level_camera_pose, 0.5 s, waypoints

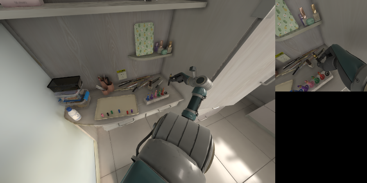R 256 457 543, -75 60 29, 36 0 93, 0, tips 15 37 125, 16 59 126, 7 45 63, -10 43 56, -22 42 51. Base. Head -53 47. Camera 657, 0 74 68, 100 0 0
R564614386425560529536500593000t500500500i500500500m500500500r500500500l500500500 B500500500 E500500

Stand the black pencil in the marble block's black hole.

R565633386423553535541500591001t501507498i501494498m500499504r500499503l501499502
